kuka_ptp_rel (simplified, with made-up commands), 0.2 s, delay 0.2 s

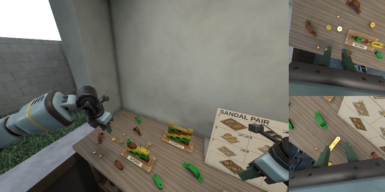R joints 148 70 -120 128 -87 71 26, 432 -296 178, 22 13 -97, 50 -86 0, 40. L joints 104 53 -68 109 -101 94 37, 527 261 187, 23 -6 -97, -28 -96 -1, 29. Torso joints 426. Base. Camera 200 14 547, 89 15 -43, 16 -99 0

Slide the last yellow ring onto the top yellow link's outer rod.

R: PTP_REL {A1 -0.16, A2 -0.28, A3 -0.03, A4 -0.34, A5 0.06, A6 -0.13, A7 -0.10}
L: PTP_REL {A1 -0.05, A2 -0.15, A3 -0.06, A4 -0.40, A5 -0.05, A6 -0.07, A7 -0.24}
SET_base({forward -33.3, left 1.3, turn_left 4.49})
